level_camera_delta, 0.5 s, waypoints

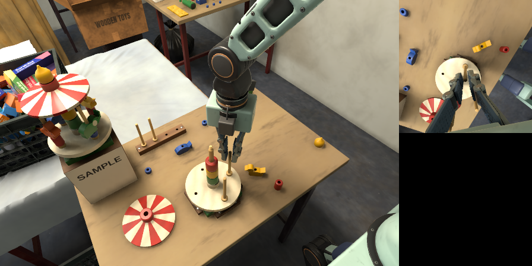R 42 515 382, 0 100 0, 95 0 -31, 14. Base. Camera 656, -5 75 66, 100 7 0

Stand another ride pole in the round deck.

R500477500500500500507
